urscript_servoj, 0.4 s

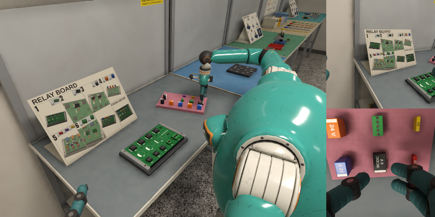R joints 16 88 -10 112 85 -89 105, 348 -461 68, -1 -4 -100, 20 -98 3, 26, tips 0 -22 146, 12 21 147, -12 21 147. L joints 7 46 63 107 -65 86 -123, 349 479 326, 76 -64 -7, -64 -77 6, 126, tips 0 75 145, 12 -74 147, -12 -74 147. Torso joints 481. Base. Camera 61 555 664, 40 -74 -55, -88 -47 -1
servoj([0.2879, 1.5381, -0.1753, 1.9497, 1.4921, -1.5583, 1.8408]) # right
rq_move(202) # right
set_thumb([0.000, -0.022, 0.146]) # right
set_index([0.012, 0.021, 0.147]) # right
set_middle([-0.012, 0.021, 0.147]) # right
servoj([0.1143, 0.8072, 1.1005, 1.8605, -1.1425, 1.4985, -2.1527]) # left
rq_move(0) # left
set_thumb([0.000, 0.075, 0.145]) # left
set_index([0.012, -0.074, 0.147]) # left
set_middle([-0.012, -0.074, 0.147]) # left
set_torso([0.481])
set_base([0.000, 0.000, 0.0000])

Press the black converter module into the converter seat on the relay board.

servoj([0.3076, 1.4887, -0.2228, 1.9347, 1.4289, -1.5397, 1.8437]) # right
rq_move(201) # right
set_thumb([0.000, -0.023, 0.145]) # right
